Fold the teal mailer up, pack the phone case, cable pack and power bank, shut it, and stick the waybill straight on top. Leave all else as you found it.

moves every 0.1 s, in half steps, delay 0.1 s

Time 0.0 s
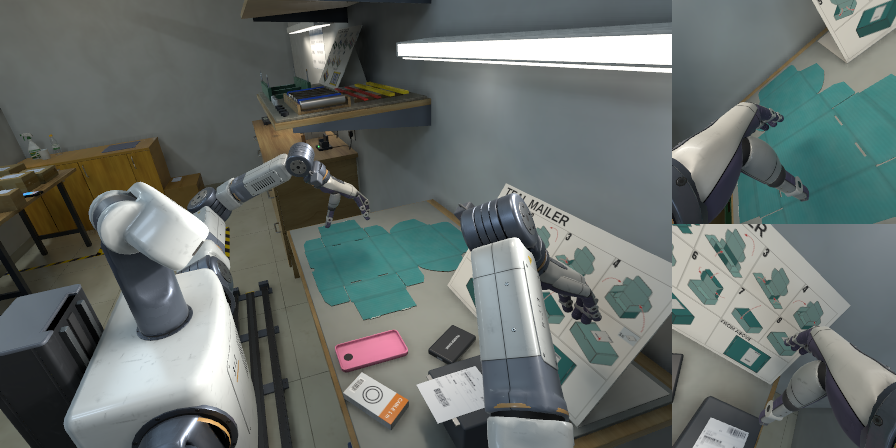C527 R570607364500600500597500526096t515488623i521606624m504606625r487607622l472604602e528597286 L495617488500600500403500474096t515512623i521394624m504394625r487393622l472396602e396600495

hold
R500498500 L500498500
R500492500e500492500 L500492500e500492500
R500484500e500484500 L500484500e500484500
R500476500e500474500 L500476500e500478500
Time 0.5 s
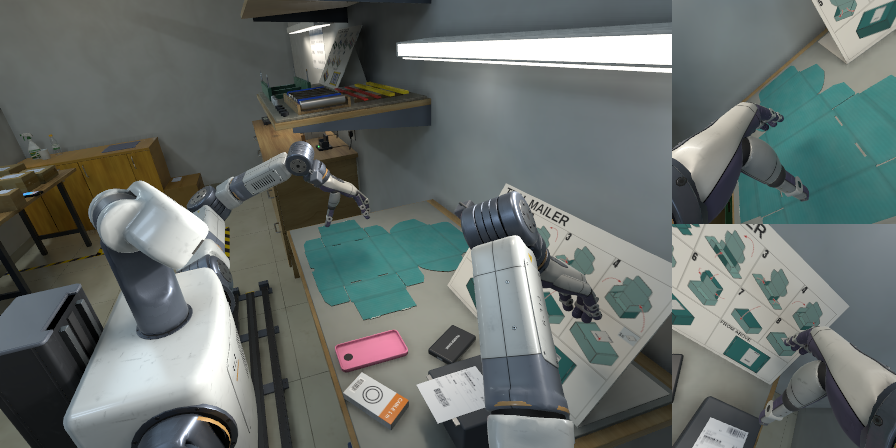C527 R570605364500600500597500526096t515488623i521606624m504606625r487607622l472604602e528595286 L495615488500600500403500474096t515512623i521394624m504394625r487393622l472396602e396598495

R500468500e500468500 L500468500e500468500
R500460500e500462500 L500460500e500458500
R500454500e501456502 L500454500e497448499
R500448500e501452502 L500448500e496442497
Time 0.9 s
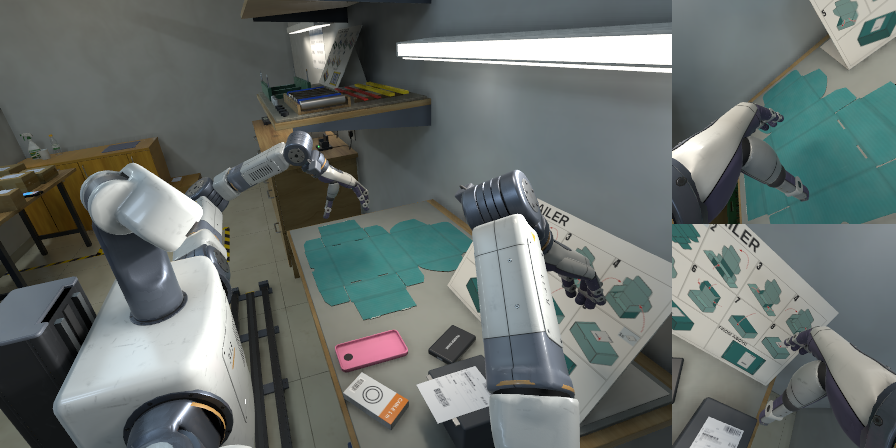C527 R570597364500600500597500526096t515488623i521606624m504606625r487607622l472604602e528587286 L495607488500600500403500474096t515512623i521394624m504394625r487393622l472396602e396589495

R500446500e499450503 L500448500e498442496
R500456500e500458500 L500458500e499454498
R500460500e500460500 L500458500e500458500
R500460500e500458500 L502456499e500458500
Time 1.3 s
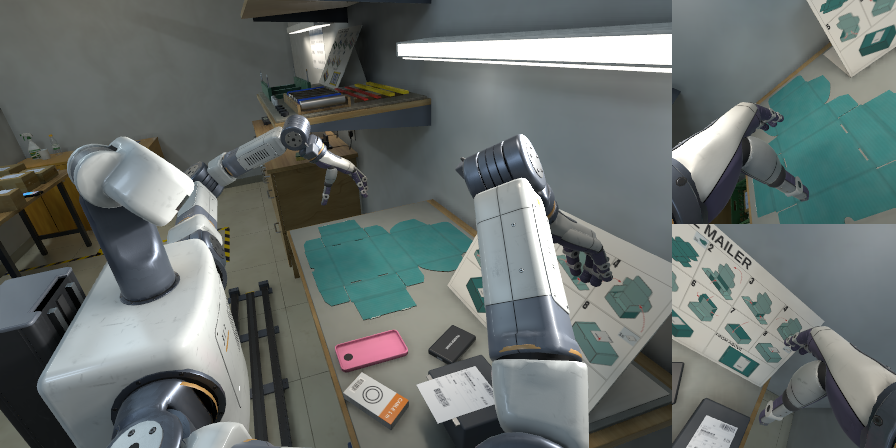C527 R570587364500600500597500526096t515488623i521606624m504606625r487607622l472604602e528578286 L495597488500600500403500474096t515512623i521394624m504394625r487393622l472396602e396578495

R500462500e499462498 L502462499e501464502
R500462500e500462500 L500462500e500462500
R500462500e500462500 L500462500e500462500
R500462500e500462500 L500462500e500460500
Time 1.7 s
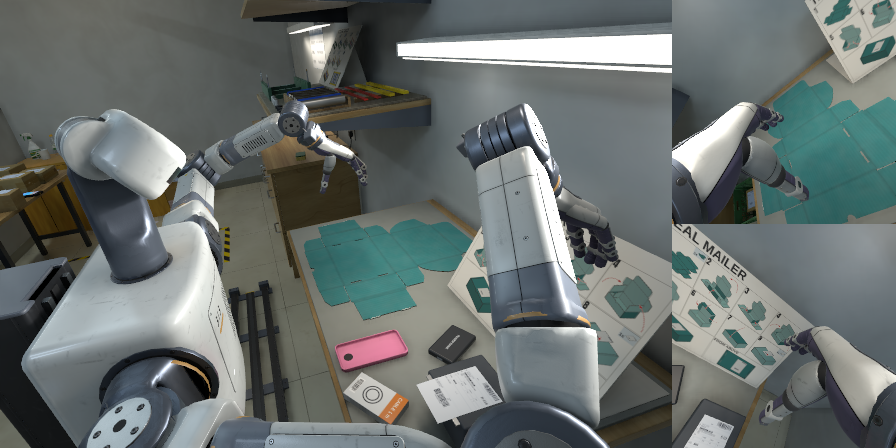C527 R570579364500600500597500526096t515488623i521606624m504606625r487607622l472604602e528569286 L495588488500600500403500474096t515512623i521394624m504394625r487393622l472396602e396570495

R500462500e500460500 L500462500e500462500
R500460500e500460500 L500460500e500460500
R500460500e500460500 L500462500e500462500
R500460500e500460500 L500462500e500460500
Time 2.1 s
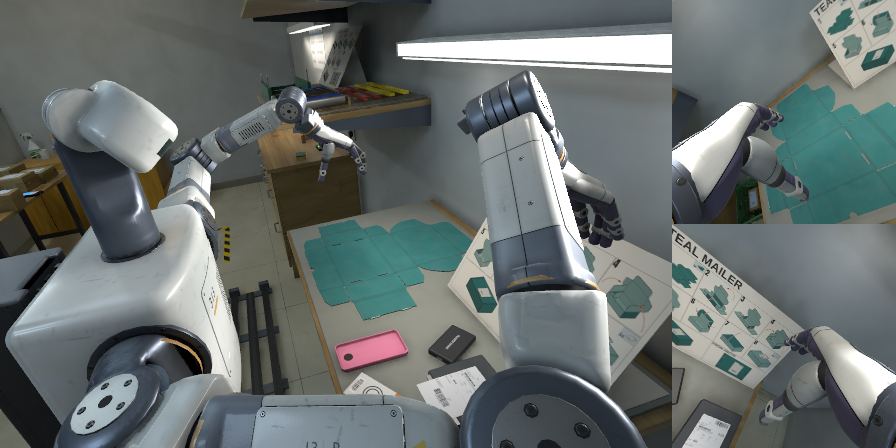C527 R570570364500600500597500526096t515488623i521606624m504606625r487607622l472604602e528561286 L495580488500600500403500474096t515512623i521394624m504394625r487393622l472396602e396562495

R500462500e500460500 L500460500e500462500
R500464500e500464500 L500464500e501466502
R500460500e500462500 L500460500e500462500
R500462500e500462500 L500462500e500462500
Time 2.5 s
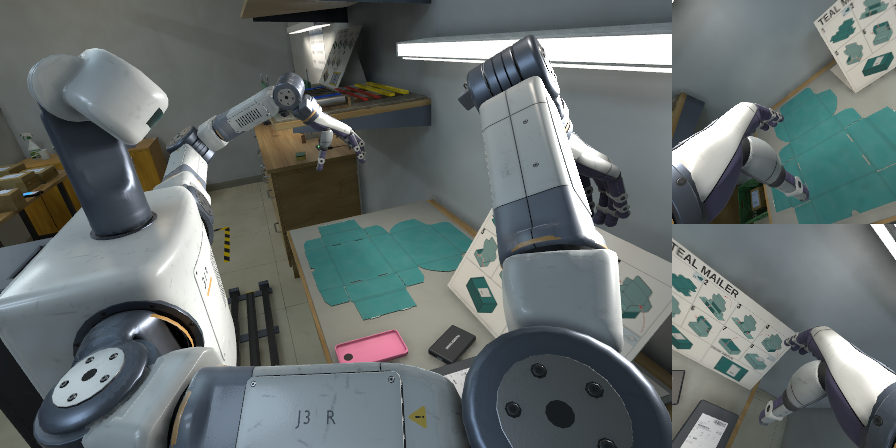C527 R570562364500600500597500526096t515488623i521606624m504606625r487607622l472604602e528553286 L495572488500600500403500474096t515512623i521394624m504394625r487393622l472396602e396554495

R500464500e500462500 L500462500e500462500
R500464500e500464500 L500464500e500464500
R500462500e500462500 L500462500e500462500
R500462500e500462500 L500462500e500462500
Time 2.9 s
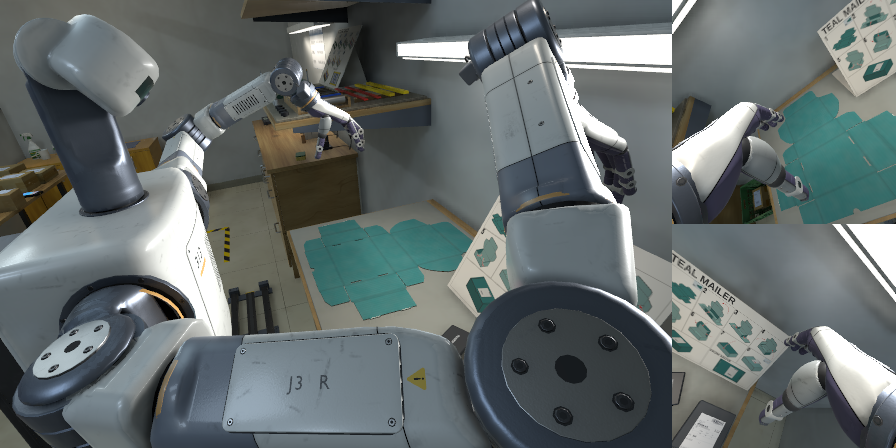C527 R570554364500600500597500526096t515488623i521606624m504606625r487607622l472604602e528545286 L495564488500600500403500474096t515512623i521394624m504394625r487393622l472396602e396546495

R500460500e500460500 L500460500e500460500
R500460500e500460500 L500460500e500458500
R500460500e500460500 L500460500e500460500
R500460500e500460500 L500460500e500462500
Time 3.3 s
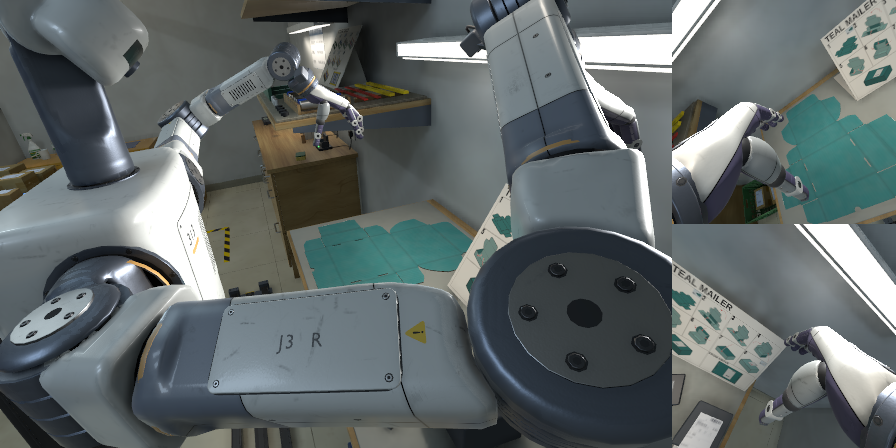C527 R570546364500600500597500526096t515488623i521606624m504606625r487607622l472604602e528536286 L495555488500600500403500474096t515512623i521394624m504394625r487393622l472396602e396537495

R500462500e500462500 L500462500e500464500
R500464500e500464500 L500464500e500464500
R500466500e500466500 L500466500e500464500
R500464500e500464500 L500466500e500466500
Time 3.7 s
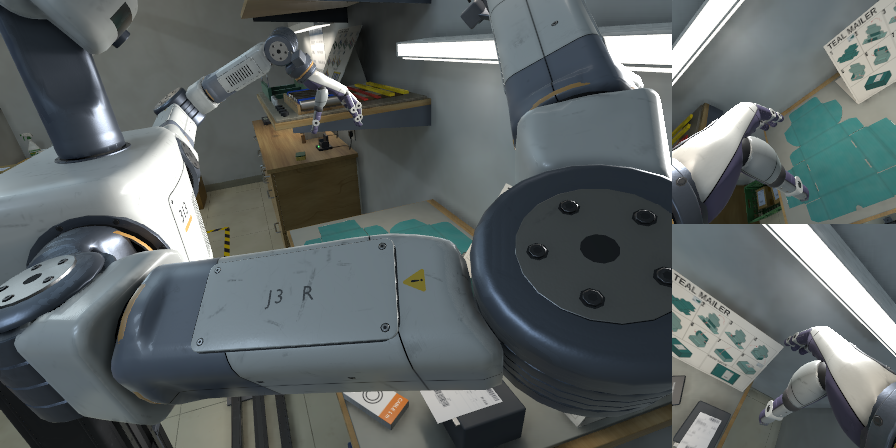C527 R570538364500600500597500526096t515488623i521606624m504606625r487607622l472604602e528529286 L495548488500600500403500474096t515512623i521394624m504394625r487393622l472396602e396529495

R500464500e500464500 L500464500e500466500
R500466500e500466500 L500466500e501466502
R500470500e501464497 L500468500e504474503
R500474500e500468496 L500474500e505484504
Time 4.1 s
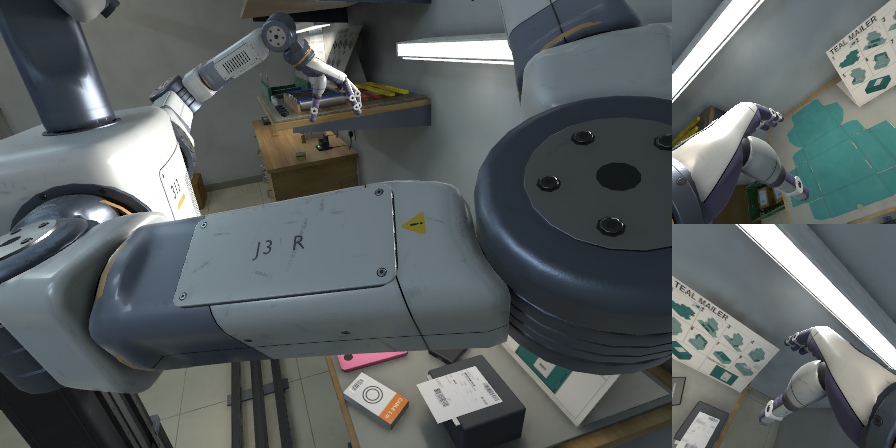C527 R570531364500600500597500526096t515488623i521606624m504606625r487607622l472604602e528521286 L495540488500600500403500474096t515512623i521394624m504394625r487393622l472396602e396523495

R500482500e501478497 L500482500e504490503
R500490500 Le500490500
hold
L500498500
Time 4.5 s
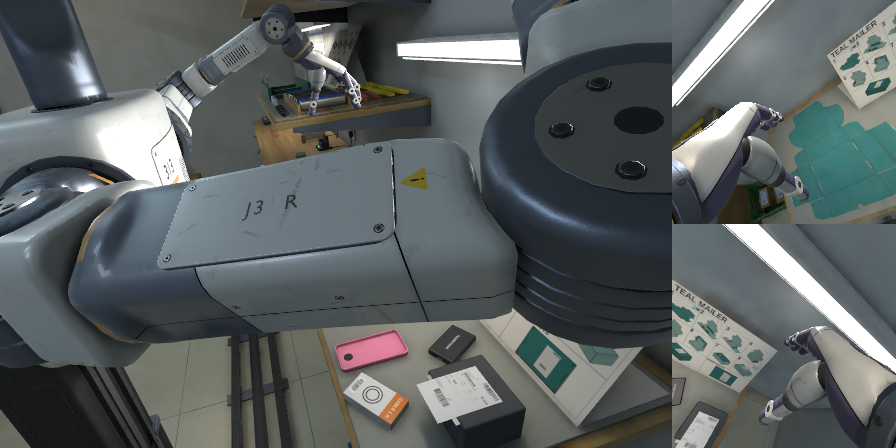C527 R570529364500600500597500526096t515488623i521606624m504606625r487607622l472604602e528518286 L495538488500600500403500474096t515512623i521394624m504394625r487393622l472396602e396521495

hold
hold
hold
hold
L504504503499500498500
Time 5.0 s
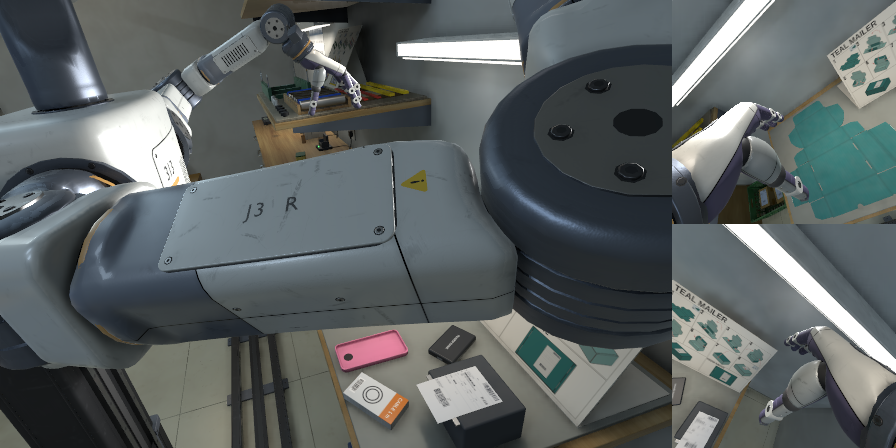C527 R570528364500600500597500526096t515488623i521606624m504606625r487607622l472604602e528518286 L495538488500600500403500474096t515512623i521394624m504394625r487393622l472396602e396521495

L509512504496502497500
L515520508495502496500
L522528511494502494500
L529538512492504493500
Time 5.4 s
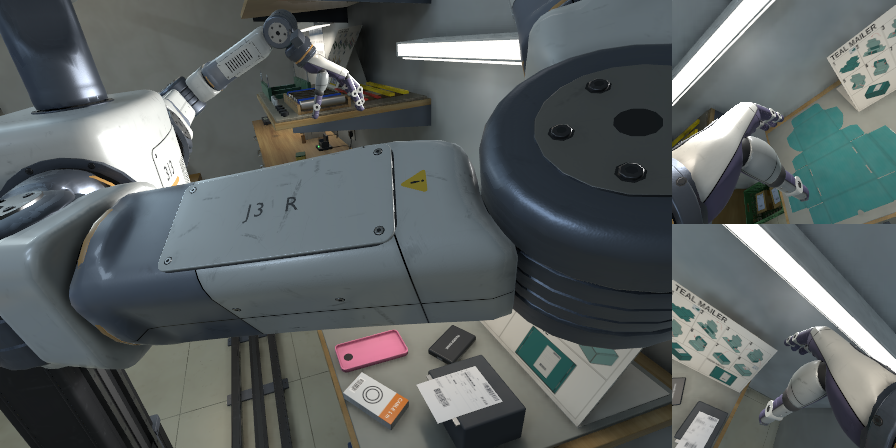C527 R570528364500600500597500526096t515488623i521606624m504606625r487607622l472604602e528518286 L498541489503600498403502475096t515512623i521394624m504394625r487393622l472396602e397525496

L535546511491506491500
L541554510491506491500
L547564507488506490500e528568497
L554574499487506489500e538588491
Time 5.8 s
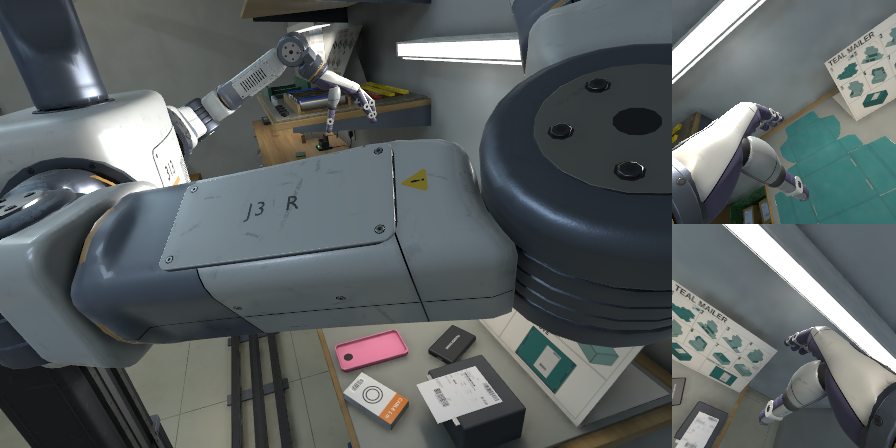C527 R570528364500600500597500526096t515488623i521606624m504606625r487607622l472604602e528518286 L507553491509599489402507479096t515512623i521394624m504394625r487393622l472396602e404542497

L559584491487506489500e545602483
L564590484488506490500e548602475
L566596474488508490500e550602467
L568602462490510490500e552602457
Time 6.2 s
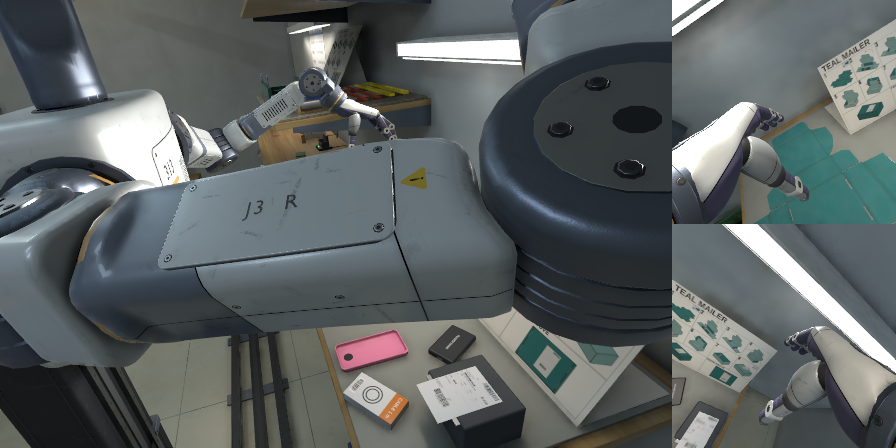C527 R570528364500600500597500526096t515488623i521606624m504606625r487607622l472604602e528518286 L519569488515597480402511483096t515512623i521394624m504394625r487393622l472396602e412558493

L567606451494510489500e551600446
L564608441498510492500e547594439
L558612431502512495500e545590431
L555610424505514493500e539584425
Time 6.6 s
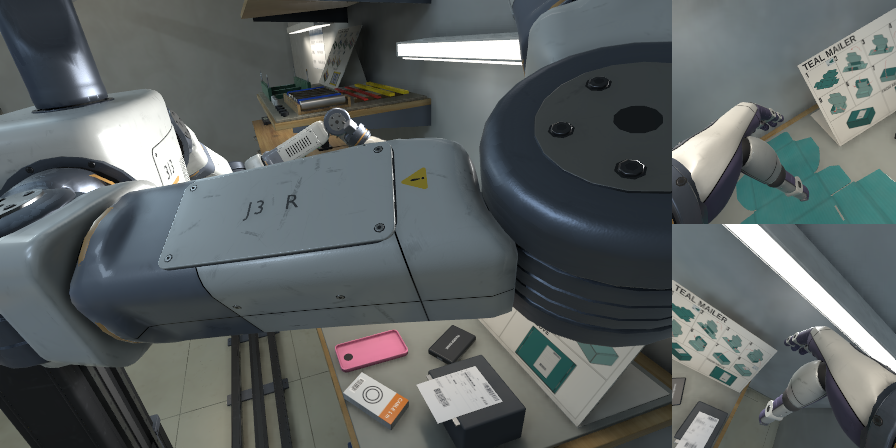C527 R570528364500600500597500526096t515488623i521606624m504606625r487607622l472604602e528518286 L534595475519595475402517491096t515512623i521394624m504394625r487393622l472396602e425584479

L548606420510514493500e533576421
L540602418512514493500e528570420
L534588419512514493500e522558423
L528578420511514494500e519550424
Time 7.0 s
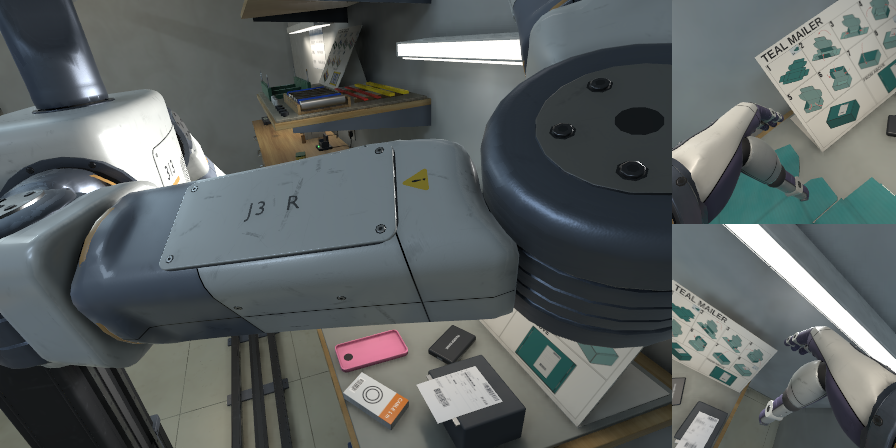C527 R570528364500600500597500526096t515488623i521606624m504606625r487607622l472604602e528518286 L543616458521596480403522503096t515512623i521394624m504394625r487393622l472396602e432598462

L523566424512512496500e515540431
L518554432510512497500e513532439
L513542443507510496500e510524450
L509530457505506497500e504518461
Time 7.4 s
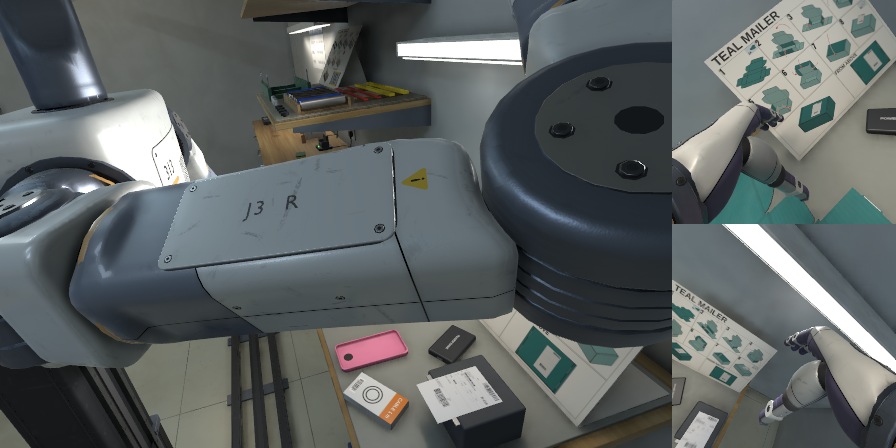C527 R570528364500600500597500526096t515488623i521606624m504606625r487607622l472604602e528518286 L547628444522596484404524513096t515512623i521394624m504394625r487393622l472396602e435605449

L506520469505504497500e504512473
L505510484
L502504495
hold
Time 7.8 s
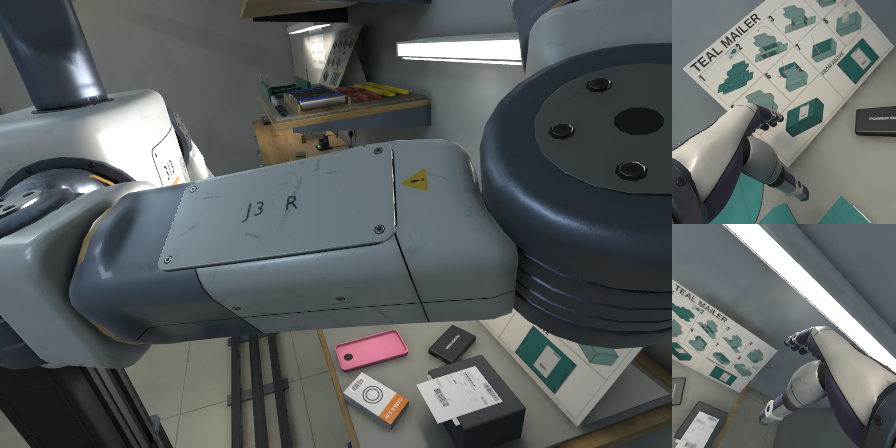C527 R570528364500600500597500526096t515488623i521606624m504606625r487607622l472604602e528518286 L549631440523596486404525516096t515512623i521394624m504394625r487393622l472396602e435607446

hold
B500501500
B500506500
B500514500
B500523500
B500532500
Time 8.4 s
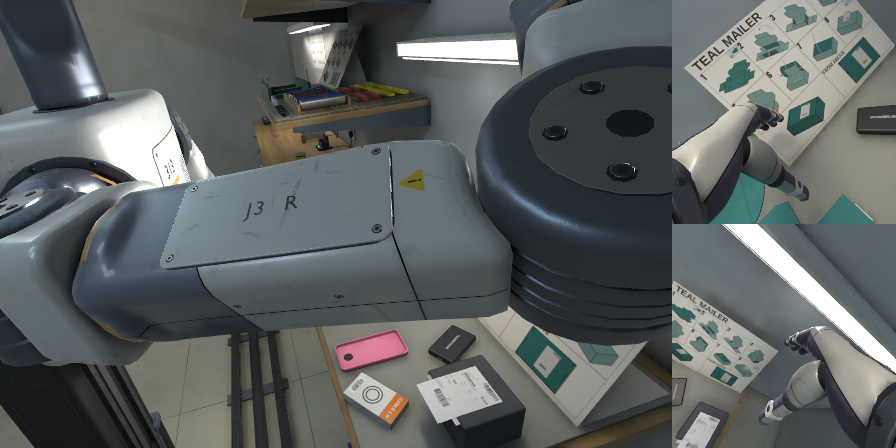C527 R569528367500600500597500526096t515488623i521606624m504606625r487607622l472604602e526518291 L548631443523596487404525516096t515512623i521394624m504394625r487393622l472396602e434607451

B500541501
B500548501
B500554501
B500558500
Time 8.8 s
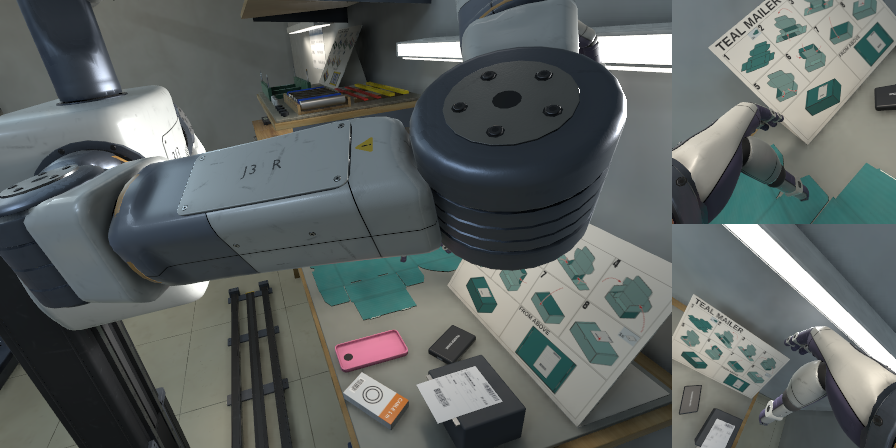C527 R564528386500600500596500526096t515488623i521606624m504606625r487607622l472604602e521518311 L543631462523596486404525515096t515512623i521394624m504394625r487393622l472396602e428607470

B501563500
B501565500
B500569501
B500569501
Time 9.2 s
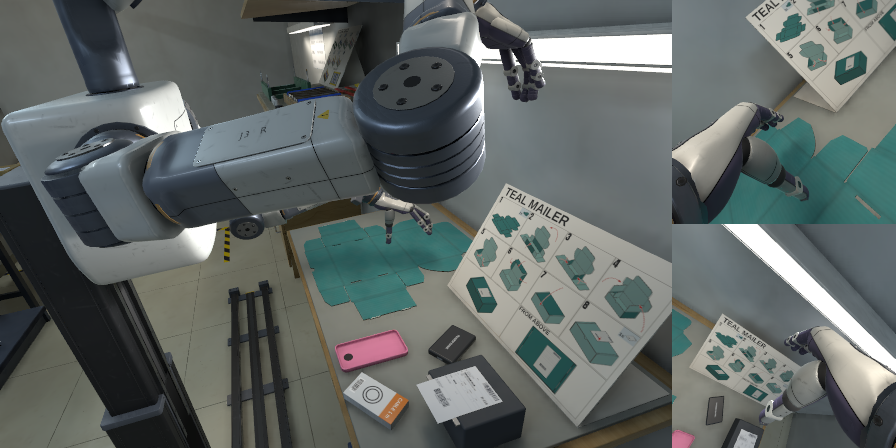C527 R557528413500600500596500526096t515488623i521606624m504606625r487607622l472604602e514518339 L536631489523596486404525515096t515512623i521394624m504394625r487393622l472396602e421607498

B500569501
B500568501
B501566500
B501561500
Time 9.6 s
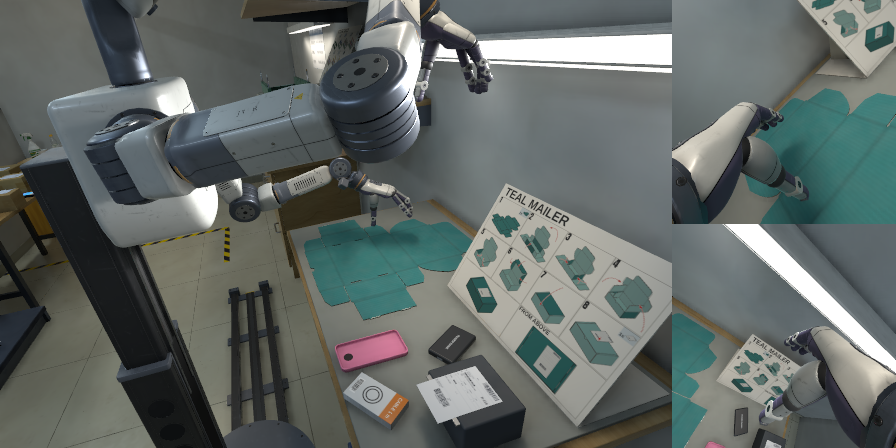C527 R549528443500600500596500527096t515488623i521606624m504606625r487607622l472604602e507518368 L527631519523596486404525515096t515512623i521394624m504394625r487393622l472396602e413607527

B500556501
B500551501
B501545500
B501537500
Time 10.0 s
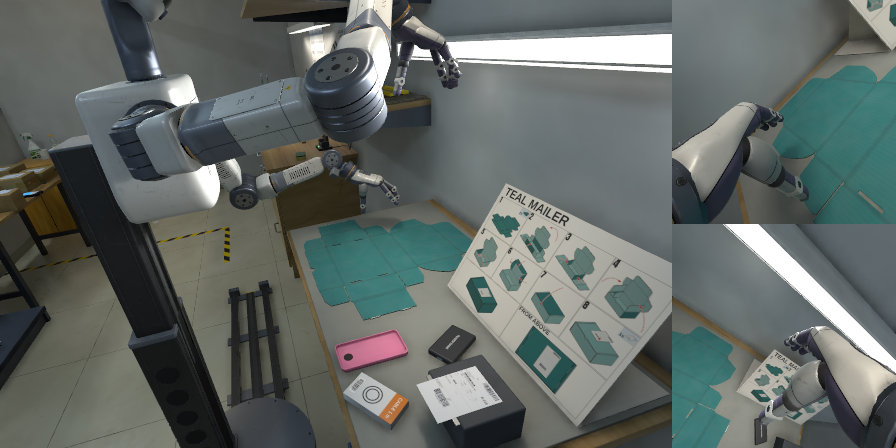C527 R543528467500600500596500527096t515488623i521606624m504606625r487607622l472604602e501518390 L521631542523596486404525515096t515512623i521394624m504394625r487393622l472396602e407607549

B500529500
B500520500
B500511500
hold
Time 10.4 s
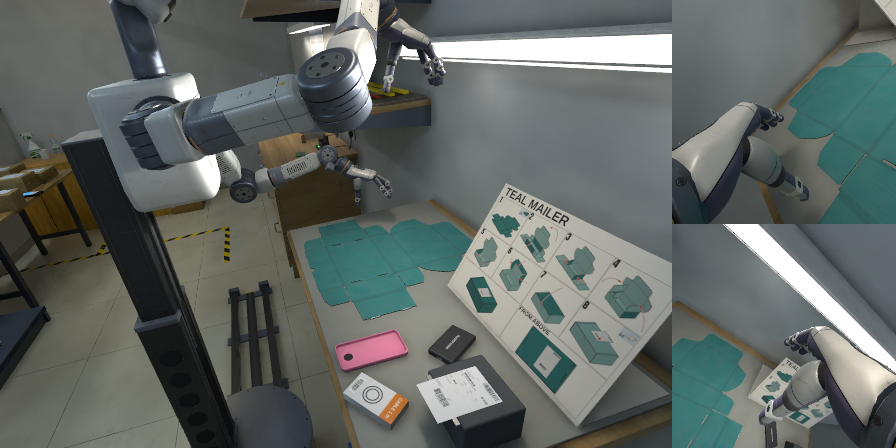C527 R540528478500600500596500527096t515488623i521606624m504606625r487607622l472604602e499518398 L518631553523596486404525515096t515512623i521394624m504394625r487393622l472396602e405607558

hold
hold
hold
hold
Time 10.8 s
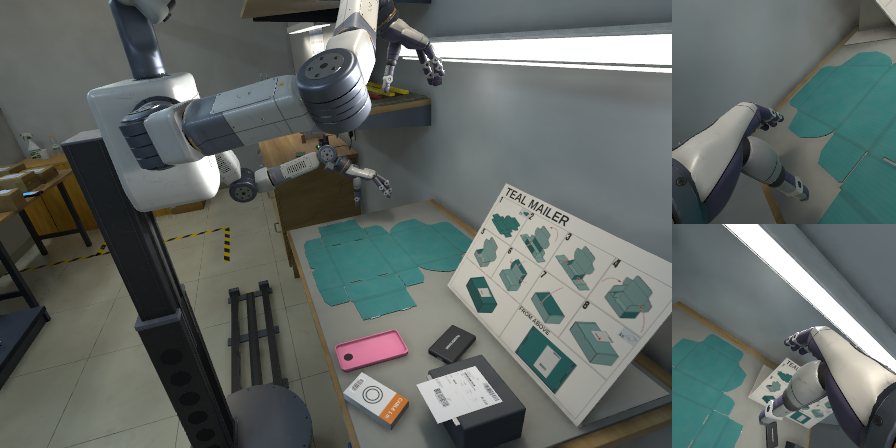C527 R540528477500600500596500527096t515488623i521606624m504606625r487607622l472604602e498518399 L518631553523596486404525515096t515512623i521394624m504394625r487393622l472396602e405607558

hold
hold
hold
hold
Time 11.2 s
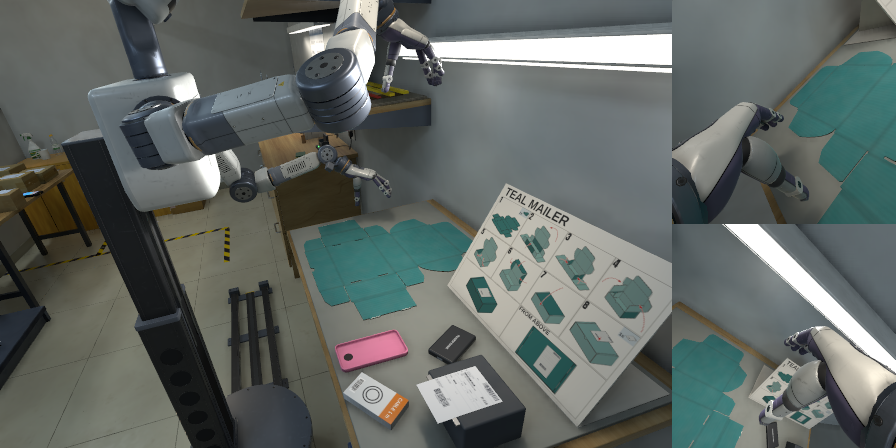C527 R540528478500600500596500527096t515488623i521606624m504606625r487607622l472604602e498518399 L518631553523596486404525515096t515512623i521394624m504394625r487393622l472396602e404607558

hold
R500504504500498500500
R502510508501494502500
R504520512503490501500e504522503
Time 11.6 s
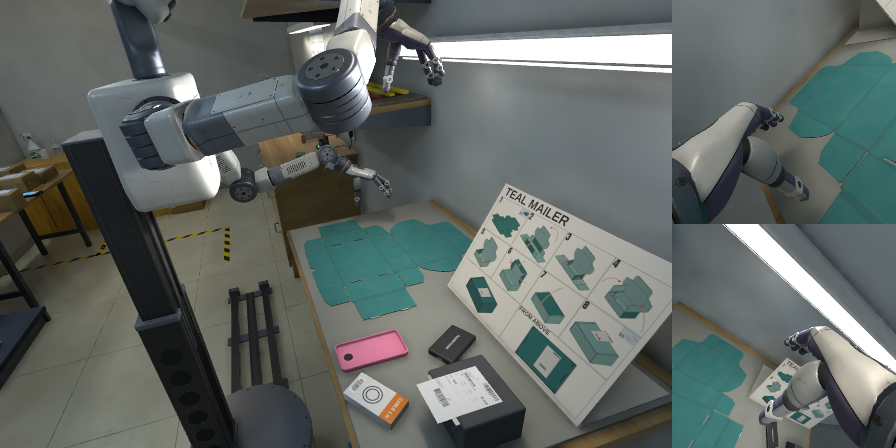C527 R540529478500600500596500528096t515488623i521606624m504606625r487607622l472604602e498519399 L518631553523596486404525515096t515512623i521394624m504394625r487393622l472396602e404607558

R506530515504488503500e506538506
R509540520505484502500e506548506
R510548524506480503500e505558509 Le499500498
R510554527508476502500e503566510
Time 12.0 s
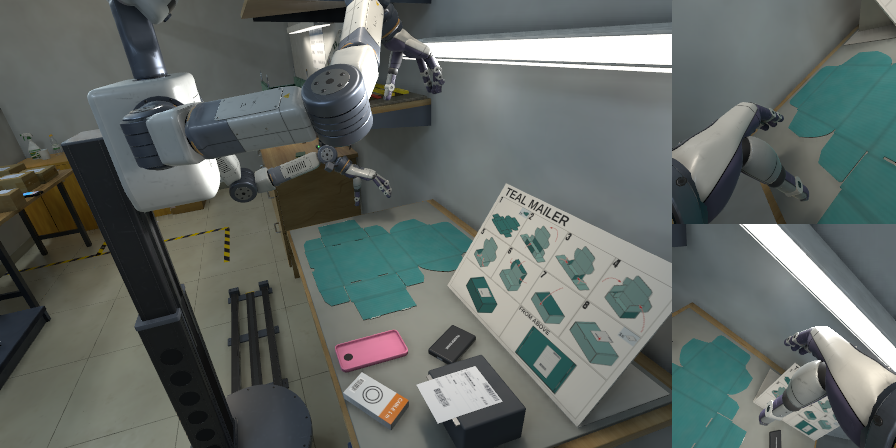C527 R541536482498600503593500538096t515488623i521606624m504606625r487607622l472604602e500528401 L518631553523596486404525515096t515512623i521394624m504394625r487393622l472396602e404607558

R510562527510476502500e499576507
R510568524512476501500e494586506
R511576521513476500500e489590506
R513582516515478499500e482596505
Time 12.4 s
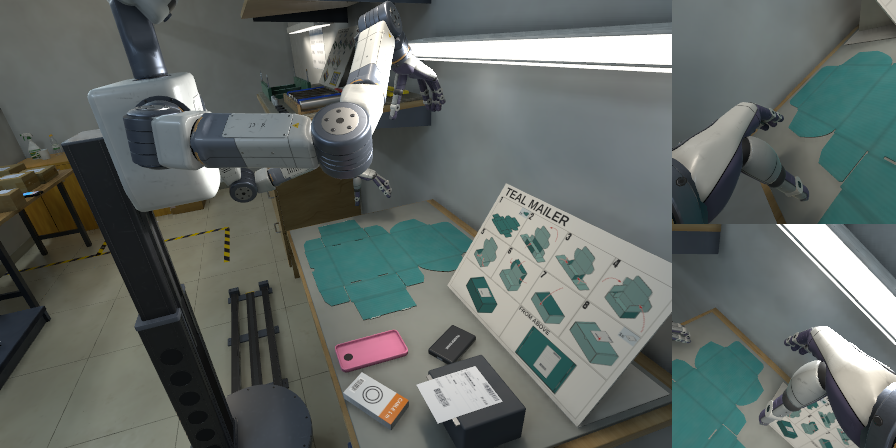C527 R543549488496599510584498554096t515488623i521606624m504606625r487607622l472604602e499545402 L518631553523596486404525515096t515512623i521394624m504394625r487393622l472396602e404607558

R515586510514480497500e474600502
R515592503516482496500e467602502
R514598497515486494500e459604499
R514602488514490493500e451600497
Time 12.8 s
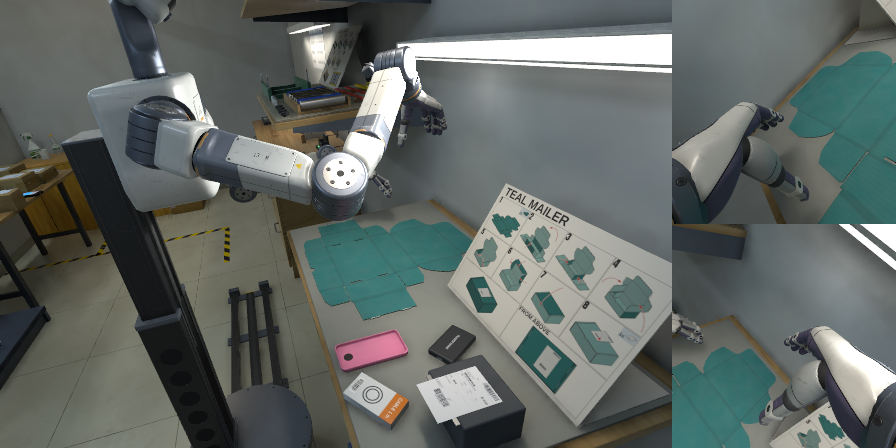C527 R546568490495598520576490564096t515488623i521606624m504606625r487607622l472604602e492567403 L518631553523596486404525515096t515512623i521394624m504394625r487393622l472396602e404607558

R514604479511492492500e444594496
R511606469510496493500e438590494
R507608462507498492500e433584493
R503608455504502491500e429576490
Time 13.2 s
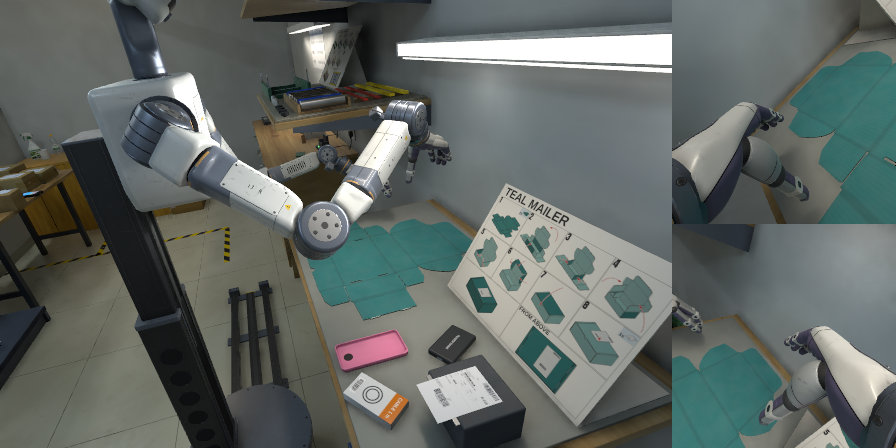C527 R549590485500596528572481567096t515488623i521606624m504606625r487607622l472604602e479586401 L518631553523596486404525515096t515512623i521394624m504394625r487393622l472396602e404607558

R502604452502504490500e429566490
R497598447500504491500e431558489
R493594445498506492500e434550490
R490584447496506493500e438540490
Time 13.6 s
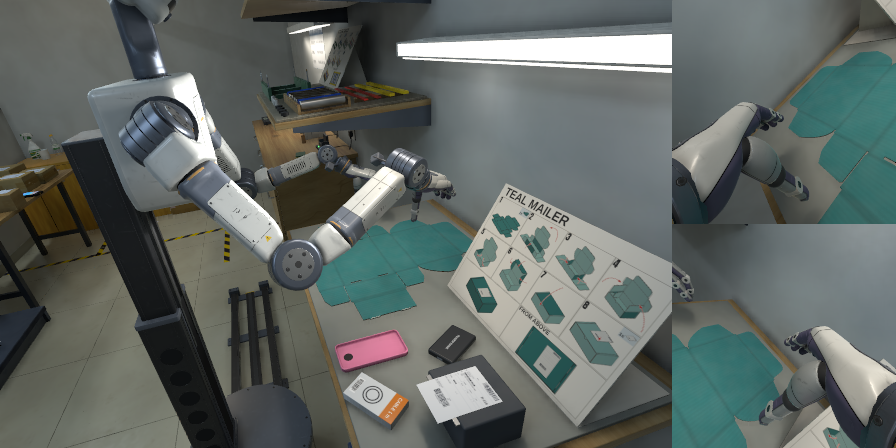C527 R550612474507595529572475565096t515488623i521606624m504606625r487607622l472604602e464599399 L518631553523596486404525515096t515512623i521394624m504394625r487393622l472396602e404607558

R487576450494506494500e445532491
R488562456494506497500e453526493
R490550464494504497500e463520495
R492536472496502497500e473514496
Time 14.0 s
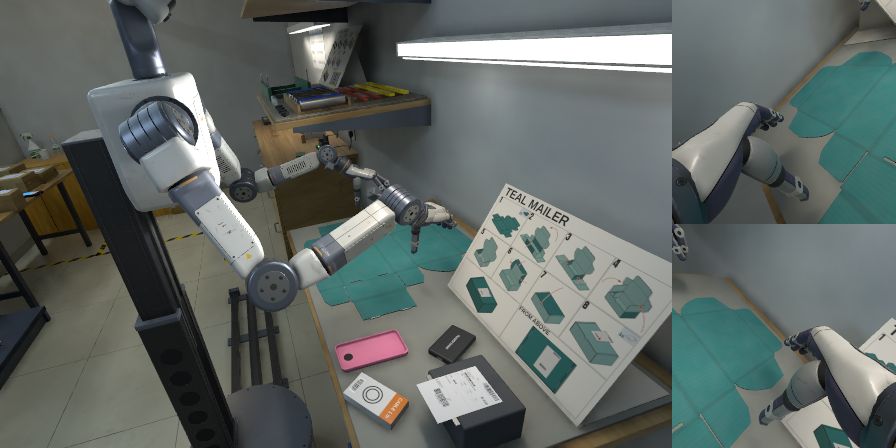C527 R547626464511596526574475563096t515488623i521606624m504606625r487607622l472604602e454604398 L518631553523596486404525515096t515512623i521394624m504394625r487393622l472396602e404607558

R495522482
R498508492499502498500
hold
hold
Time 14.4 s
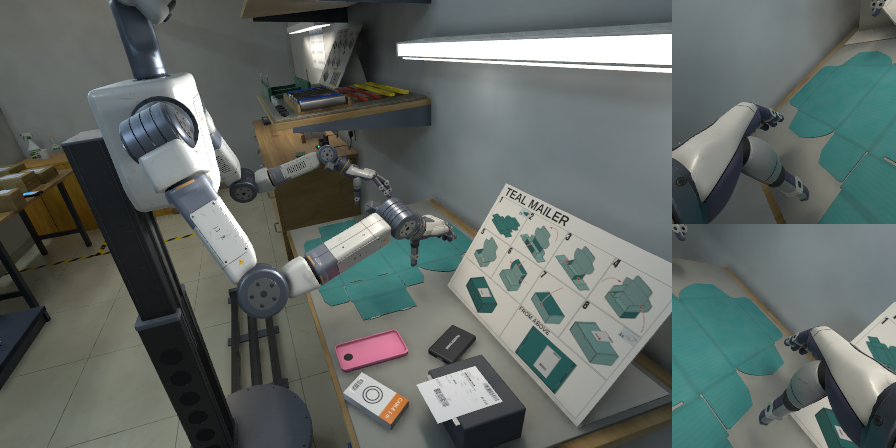C527 R546630461513596524574474562096t515488623i521606624m504606625r487607622l472604602e452605397 L518631553523596486404525515096t515512623i521394624m504394625r487393622l472396602e404607558

hold
R498530501 L502512495t500491501i500509501m500509500r500510500l500507504
R498562501 L502526490500502500500t500489501i500512501m500512500r500512500l500509505
R497576499499502503500 L501536486500504500500t500486501i500513500m500512500r500512500l501509504
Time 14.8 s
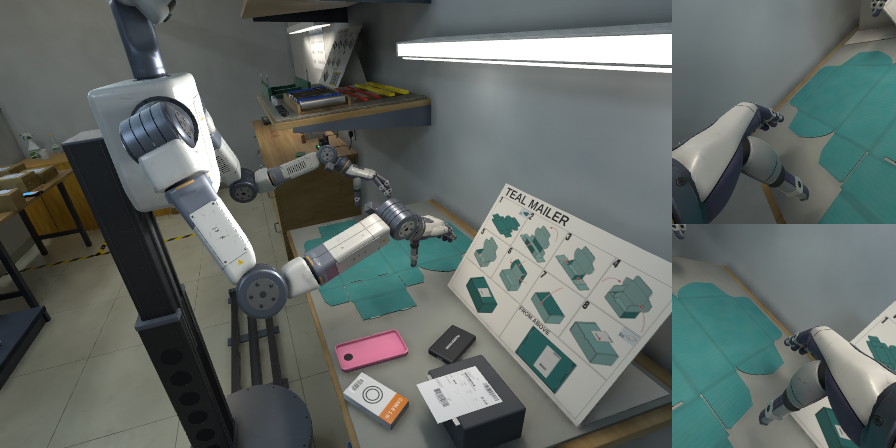C527 R546632461513596524574474562096t515488623i521606624m504606625r487607622l472604602e451606397 L518632553523596486404525515096t515510624i521397625m504396625r488396622l472397603e405607558

R500570500 L502540483t500495500i500503500m500501500
R500556500 L502544483500502500500t500488501i500505501m500503500r500506500l500505502
R500542500 L501544486500504500500t500496500i500504500m500505500
R499522498 L500538491m500505500r500503500
